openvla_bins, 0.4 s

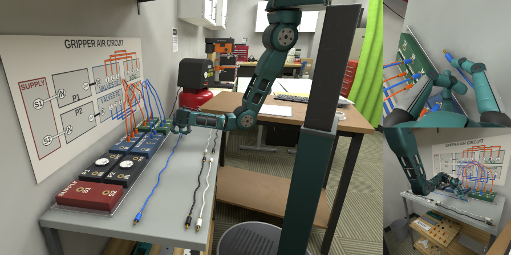R -58 15 1187, -10 52 85, -2 85 -52, 27, tips 0 29 107, 15 9 153, -16 9 152. Base. Camera 1350, 0 -93 -36

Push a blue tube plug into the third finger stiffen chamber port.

129 135 135 123 156 148 46 128 128 128 128 128 128 128 128 128 128 128 128
